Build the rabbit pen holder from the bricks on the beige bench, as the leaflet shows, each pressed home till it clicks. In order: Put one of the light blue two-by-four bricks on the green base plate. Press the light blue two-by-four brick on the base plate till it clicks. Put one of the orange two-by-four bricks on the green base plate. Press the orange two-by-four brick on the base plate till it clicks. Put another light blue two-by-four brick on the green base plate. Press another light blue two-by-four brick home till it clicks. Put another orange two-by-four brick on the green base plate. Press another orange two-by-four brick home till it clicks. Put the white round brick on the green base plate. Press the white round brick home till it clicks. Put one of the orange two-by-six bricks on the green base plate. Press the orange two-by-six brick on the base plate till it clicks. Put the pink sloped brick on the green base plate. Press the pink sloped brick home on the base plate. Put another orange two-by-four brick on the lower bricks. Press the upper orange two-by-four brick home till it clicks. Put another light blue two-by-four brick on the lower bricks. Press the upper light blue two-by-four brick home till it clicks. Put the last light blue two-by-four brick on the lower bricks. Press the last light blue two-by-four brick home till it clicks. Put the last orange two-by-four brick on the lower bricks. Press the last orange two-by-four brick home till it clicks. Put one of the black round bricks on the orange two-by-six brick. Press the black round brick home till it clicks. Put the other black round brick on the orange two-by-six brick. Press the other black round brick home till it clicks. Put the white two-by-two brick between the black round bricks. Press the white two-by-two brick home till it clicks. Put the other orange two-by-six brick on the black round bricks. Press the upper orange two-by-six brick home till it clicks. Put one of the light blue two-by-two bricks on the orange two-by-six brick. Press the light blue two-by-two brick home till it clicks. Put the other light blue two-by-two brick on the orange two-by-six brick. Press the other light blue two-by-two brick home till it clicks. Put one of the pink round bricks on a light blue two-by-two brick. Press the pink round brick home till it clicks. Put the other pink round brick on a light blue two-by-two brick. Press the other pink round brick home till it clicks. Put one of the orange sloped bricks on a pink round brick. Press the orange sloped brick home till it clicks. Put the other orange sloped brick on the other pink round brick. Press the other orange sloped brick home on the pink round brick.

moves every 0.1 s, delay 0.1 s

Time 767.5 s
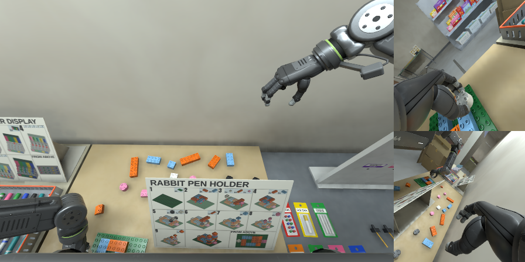C552 R553570331499600500400499507051t513507605i520571605m506571605r492534556l482533550e617538271 L408660250501600500510500599024t513481604i521443606m505443605r491464547l482465543e370562250 E500552

Lt501483496i498509497m500508497
Lt501486497i499508498m500507498
Lt501487497i499507498m500506498
hold
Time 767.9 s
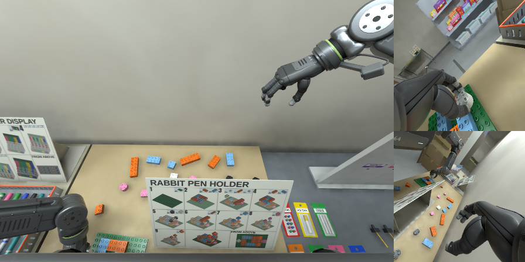C552 R553570330499600500400499507051t513507605i520571605m506571605r492534556l482533550e617538271 L408661250501600500510500599025t513481604i520444605m505444605r491464547l482465543e370562251 E500552

Lt501486497
Lt501483496i499508498m500507498
L501500499t501481495i498509497m500508497
hold
Lt501482496
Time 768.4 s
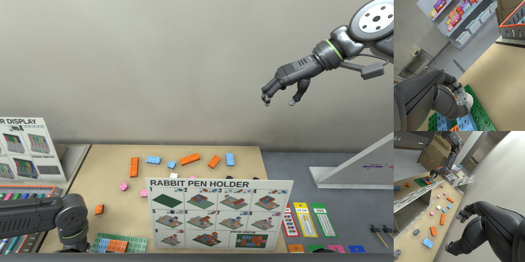C552 R553570330499600500400499507051t513507605i520571605m506571605r492534556l482533550e617538271 L408661250501600500510500599025t513481604i520443605m506443606r491464547l482465543e370562251 E500552

Lt502481495i499510498
Lt502479494i499511497m499509496
hold
Lt501482495i498510497m500508497
